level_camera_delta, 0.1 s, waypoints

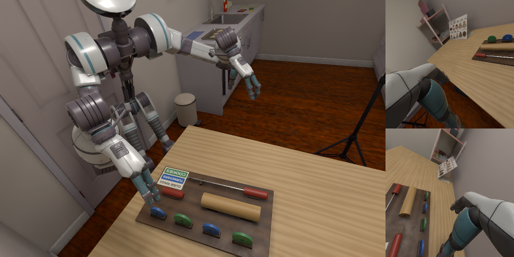R -210 499 362, 0 100 0, 66 0 -76, 119, tips 21 -14 152, 30 130 154, 6 130 155. L 180 525 879, 0 100 0, -66 0 76, 119, tips 21 14 152, 30 -130 154, 6 -130 154. Base. Camera 773, -7 64 77, 99 11 0

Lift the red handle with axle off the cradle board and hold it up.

R500500500 L499500500 B498543475
